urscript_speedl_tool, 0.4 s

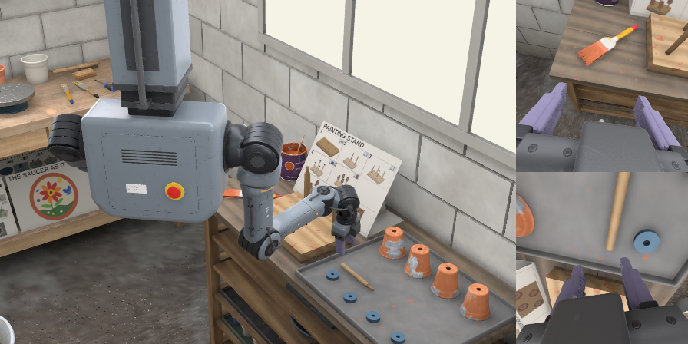R 271 1350 1957, 5 97 22, -62 20 -75, 50. L -281 1280 2318, 64 65 41, 54 1 -84, 94. Base. Camera 2300, 0 48 88, 100 1 0

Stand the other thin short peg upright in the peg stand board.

speedl(in_tool([0.090, 0.033, 0.017, -0.25, -0.22, 0.62]), a=5) # right
rq_move(120) # right
speedl(in_tool([0.000, 0.000, 0.000, 0.00, 0.00, 0.00]), a=5) # left
rq_move(0) # left
set_base([0.000, 0.000, 0.000])
